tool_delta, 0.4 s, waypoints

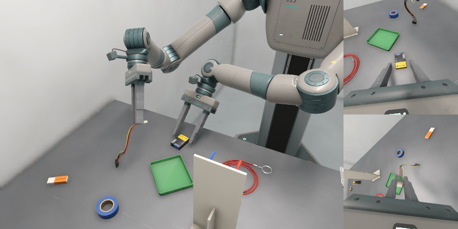R -132 508 627, -2 76 -66, -45 58 68, 21. L 14 644 692, -45 74 -51, -75 0 66, 64. Camera 664, -3 62 79, 100 5 0

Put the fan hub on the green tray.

R500500500500500500479 L500500500500500500463
